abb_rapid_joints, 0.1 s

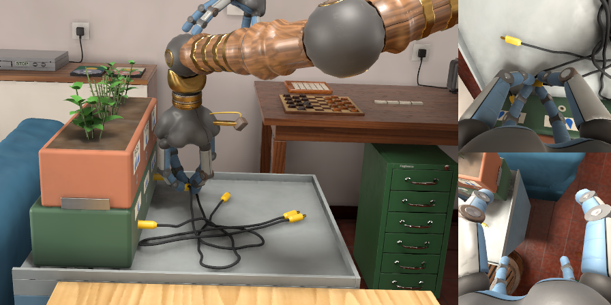R joints 61 76 -79 113 69 -79 164, 746 -268 310, 44 21 -87, -33 -87 -37, 195, tips 0 -110 179, 109 0 179, 0 109 179, -109 0 179. L joints 35 73 -98 84 79 -72 10, 742 106 61, 1 -18 -98, -75 64 -12, 20, tips 0 22 178, 14 1 175, 2 -18 177, -17 -3 177. Torso joints 361. Camera 495 1308 510, 13 -95 -30, -99 -14 3
T_ROB_R: MoveAbsJ [61.2,75.8,-79.0,113.4,68.8,-78.7,164.1], vmax, fine, tool0;
T_ROB_R: g_MoveTo 195.4;
T_ROB_R: Set_thumb [0.0,-109.6,178.9];
T_ROB_R: Set_index [109.4,0.0,179.0];
T_ROB_R: Set_middle [0.0,109.4,179.0];
T_ROB_R: Set_ring [-109.4,0.0,179.0];
T_ROB_L: MoveAbsJ [34.9,72.9,-98.1,84.3,79.2,-72.1,9.7], vmax, fine, tool0;
T_ROB_L: g_MoveTo 20.4;
T_ROB_L: Set_thumb [0.0,21.8,177.9];
T_ROB_L: Set_index [14.0,1.2,174.6];
T_ROB_L: Set_middle [1.8,-18.2,176.6];
T_ROB_L: Set_ring [-17.4,-2.8,176.7];
Set_torso [360.9];

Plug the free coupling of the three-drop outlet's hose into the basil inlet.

T_ROB_R: MoveAbsJ [61.2,75.8,-79.1,113.4,68.8,-78.7,164.0], vmax, fine, tool0;
T_ROB_L: MoveAbsJ [34.7,72.8,-98.0,84.0,79.4,-72.1,9.4], vmax, fine, tool0;
T_ROB_L: g_MoveTo 5.8;
T_ROB_L: Set_thumb [0.0,14.9,174.8];
T_ROB_L: Set_index [10.2,-0.3,172.5];
T_ROB_L: Set_middle [0.4,-9.2,171.6];
T_ROB_L: Set_ring [-9.2,-0.4,172.0];
